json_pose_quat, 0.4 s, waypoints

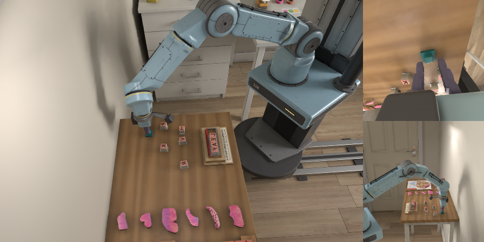R 682 -119 40, -1 0 -100, -54 -84 0, 27. Base. Camera 875 426 809, -33 -52 -79, -81 58 -4
{"arm": {"position": [0.682, -0.119, 0.040], "rotation": [0.001, 0.960, -0.280, -0.004], "gripper": 0.027}, "base": [0.000, 0.000, 0.000]}

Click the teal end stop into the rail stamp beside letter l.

{"arm": {"position": [0.682, -0.119, 0.022], "rotation": [0.003, 0.960, -0.279, -0.002]}}
